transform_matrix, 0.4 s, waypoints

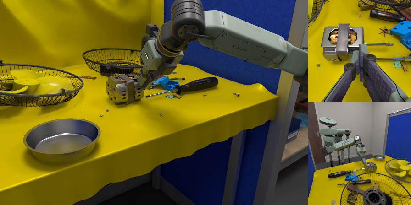R 525 662 73, 52 45 -72, 65 -76 0, 0. Camera -207 534 307, 92 12 -38, 14 -99 3
matrix: 0.550 0.653 0.521 0.525 0.470 -0.757 0.454 0.662 0.691 -0.005 -0.723 0.073; gripper: 0.000

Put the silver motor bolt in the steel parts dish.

matrix: 0.550 0.653 0.521 0.535 0.470 -0.757 0.453 0.649 0.690 -0.005 -0.724 0.074
